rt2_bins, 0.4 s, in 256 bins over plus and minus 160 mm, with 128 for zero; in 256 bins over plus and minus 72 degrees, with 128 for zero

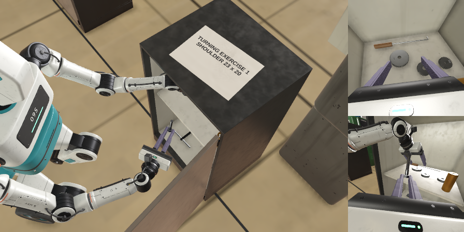R 568 168 599, 21 96 -15, 97 -23 -8, 17. L 710 411 581, 60 38 -71, 64 -76 13, 107. Camera 717 -433 1878, -10 47 -88, 98 19 -1

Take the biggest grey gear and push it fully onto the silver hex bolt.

0 142 131 122 120 101 121 255 145 159 113 136 134 135 42
